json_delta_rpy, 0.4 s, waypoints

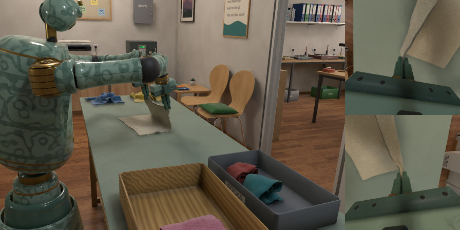R 573 25 116, 25 7 -97, 96 15 25, 3. L 543 279 110, 25 5 -97, -95 -17 -26, 3. Base. Camera 148 -1268 469, 32 91 -28, 95 -32 2

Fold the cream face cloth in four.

{"right": {"position": {"x": -33.6, "y": -5.6, "z": -8.0}, "rotation": {"roll": -0.3, "pitch": 0.2, "yaw": 0.1}, "grip": 0.00}, "left": {"position": {"x": -33.8, "y": -5.9, "z": -7.9}, "rotation": {"roll": 0.0, "pitch": -0.2, "yaw": -0.1}, "grip": 0.01}, "base": {"forward": 0.0, "left": -0.2, "turn_left": 0.0}}
